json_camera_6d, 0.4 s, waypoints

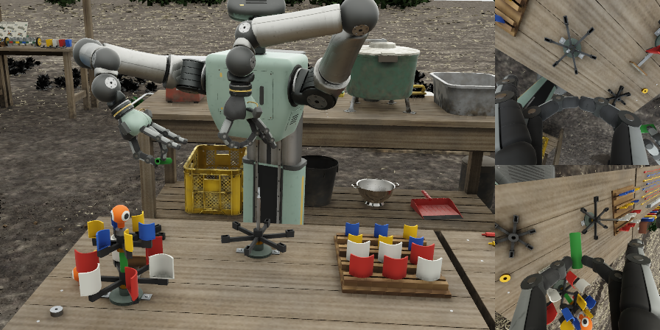R -245 -19 1485, 58 81 13, 77 -48 -42, 11, tips 0 -16 144, 23 84 143, 0 13 146, -23 84 143. L -19 -46 1467, -1 95 32, -89 14 -43, 0, tips 0 10 128, 23 -91 138, 0 -4 130, -23 -94 136. Base. Camera 1550, 1 -95 -31
{"right": {"position": [-0.245, -0.019, 1.485], "rotation": [0.275, -0.342, 0.899, 0.769, -0.483, -0.419], "gripper": 0.011, "thumb": [0.000, -0.016, 0.144], "index": [0.023, 0.084, 0.143], "middle": [0.000, 0.013, 0.146], "ring": [-0.023, 0.084, 0.143]}, "left": {"position": [-0.019, -0.046, 1.467], "rotation": [0.454, 0.286, -0.844, -0.891, 0.137, -0.433], "gripper": 0.000, "thumb": [0.000, 0.010, 0.128], "index": [0.023, -0.091, 0.138], "middle": [0.000, -0.004, 0.130], "ring": [-0.023, -0.094, 0.136]}, "base": [0.000, 0.000, 0.000]}

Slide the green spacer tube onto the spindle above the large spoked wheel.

{"right": {"position": [-0.273, -0.051, 1.466], "rotation": [0.727, -0.628, 0.277, 0.289, -0.085, -0.953], "gripper": 0.000, "thumb": [0.000, -0.006, 0.140], "index": [0.023, 0.090, 0.139], "middle": [0.000, -0.005, 0.138], "ring": [-0.023, 0.090, 0.139]}, "left": {"position": [-0.019, -0.046, 1.467], "rotation": [0.454, 0.286, -0.844, -0.891, 0.137, -0.433], "gripper": 0.000, "thumb": [0.000, 0.009, 0.127], "index": [0.023, -0.091, 0.138], "middle": [0.000, -0.002, 0.129], "ring": [-0.023, -0.097, 0.134]}, "base": [0.000, 0.000, 0.000]}
